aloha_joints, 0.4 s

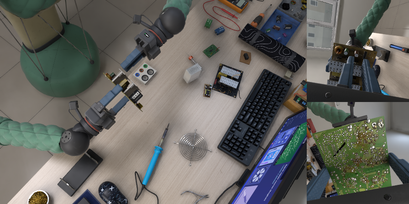R joints 47 35 -28 95 143 -55 25, 836 -148 273, 3 96 29, 0 -29 96, 108. L joints 72 33 -58 102 -63 50 -127, 776 -78 287, -3 -96 -29, 1 29 -96, 16. Torso joints 478. Base. Camera 1111 -373 1036, -23 33 -92, 72 69 7
[1.265, 0.573, -1.007, 1.773, -1.100, 0.878, -2.212, 0.14, 0.813, 0.617, -0.490, 1.656, 2.501, -0.957, 0.432, 0.98, 0.478, 0.000, 0.000, 0.000]

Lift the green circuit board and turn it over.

[1.265, 0.573, -1.007, 1.771, -1.099, 0.879, -2.213, 0.14, 0.813, 0.615, -0.489, 1.656, 2.502, -0.955, 0.431, 0.89, 0.479, 0.000, 0.000, 0.000]
